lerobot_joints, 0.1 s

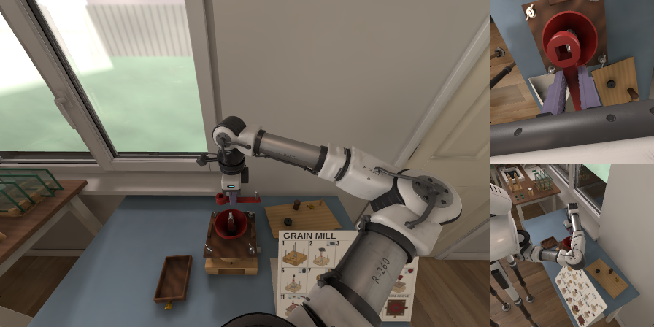R joints 46 104 -74 123 -70 95 -22, 604 118 320, 1 1 -100, 98 19 1, 17. Torso joints 679. Base. Camera 255 16 725, 79 15 -60, 18 -98 0
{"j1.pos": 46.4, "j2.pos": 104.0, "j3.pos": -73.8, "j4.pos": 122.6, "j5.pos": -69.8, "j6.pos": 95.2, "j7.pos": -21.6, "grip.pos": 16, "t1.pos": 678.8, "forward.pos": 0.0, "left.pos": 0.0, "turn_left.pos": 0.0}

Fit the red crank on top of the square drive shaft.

{"j1.pos": 49.9, "j2.pos": 101.5, "j3.pos": -76.7, "j4.pos": 124.7, "j5.pos": -73.1, "j6.pos": 93.8, "j7.pos": -24.0, "grip.pos": 0, "t1.pos": 678.7, "forward.pos": -0.1, "left.pos": 0.1, "turn_left.pos": 0.0}
